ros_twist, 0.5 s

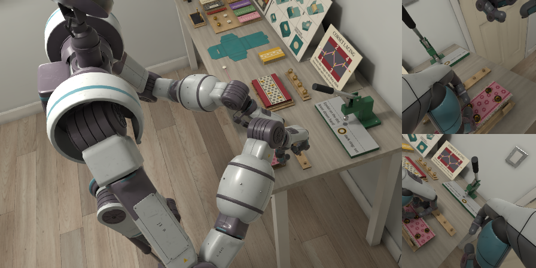R 538 -170 155, 0 0 -100, 94 35 0, 10, tips 24 36 133, 26 80 136, 8 55 93. L 529 4 33, -6 -16 -99, -96 28 1, 1, tips 24 -42 134, 27 -72 136, 9 -55 79. Base. Camera 189 -1028 1293, 6 69 -72, 95 -26 -17

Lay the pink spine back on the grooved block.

right_twist: {linear: {x: 0.000, y: 0.000, z: 0.000}, angular: {x: 0.00, y: 0.00, z: 0.00}}
right_gripper: {position: 0.010}
right_thumb: {thumb_x: 0.000, thumb_y: 0.000, thumb_z: 0.000}
right_index: {index_x: 0.000, index_y: 0.000, index_z: 0.000}
right_middle: {middle_x: 0.000, middle_y: 0.000, middle_z: 0.000}
left_twist: {linear: {x: 0.001, y: 0.000, z: -0.008}, angular: {x: 0.00, y: 0.00, z: 0.00}}
left_gripper: {position: 0.003}
left_thumb: {thumb_x: -0.003, thumb_y: 0.022, thumb_z: 0.009}
left_index: {index_x: -0.004, index_y: -0.021, index_z: 0.010}
left_middle: {middle_x: 0.000, middle_y: 0.000, middle_z: 0.000}
cmd_vel: {linear: {x: 0.000, y: 0.000}, angular: {z: 0.000}}
